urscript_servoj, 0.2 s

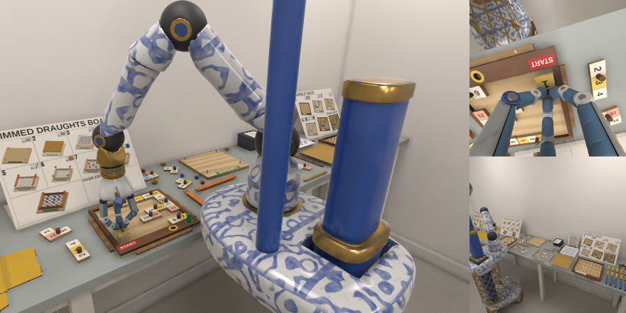R joints -62 35 -16 115 17 32 -10, 335 312 61, 0 -1 -100, 72 69 0, 6, tips 0 -10 145, 10 6 145, -10 6 145. Torso joints 552. Base. Camera -388 562 542, 68 -64 -36, -67 -74 3
servoj([-1.0884, 0.6147, -0.2877, 2.0046, 0.2997, 0.5657, -0.1722])
rq_move(244)
set_thumb([0.000, -0.010, 0.145])
set_index([0.010, 0.006, 0.145])
set_middle([-0.010, 0.006, 0.145])
set_torso([0.552])
set_base([0.000, 0.000, 0.0000])

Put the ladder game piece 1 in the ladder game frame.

servoj([-1.0924, 0.6407, -0.2947, 2.0040, 0.3394, 0.5407, -0.2083])
rq_move(255)
set_thumb([0.000, 0.003, 0.138])
set_index([-0.008, -0.004, 0.134])
set_middle([0.009, -0.005, 0.132])
set_base([0.000, 0.000, -0.0001])
